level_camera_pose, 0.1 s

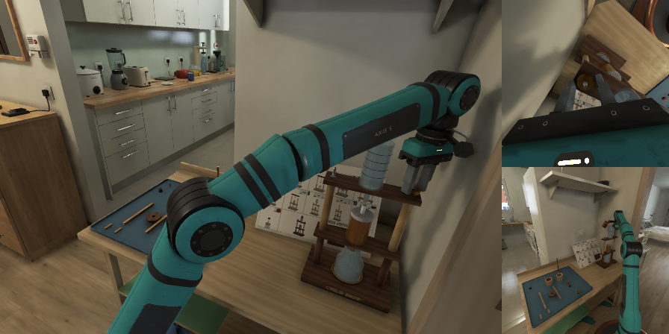R 409 315 561, 0 100 0, -94 0 -33, 38. Base. Camera 676, 2 44 90, 100 -4 0
R602579390500600500406500467038 B500500500

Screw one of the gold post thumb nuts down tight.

hold
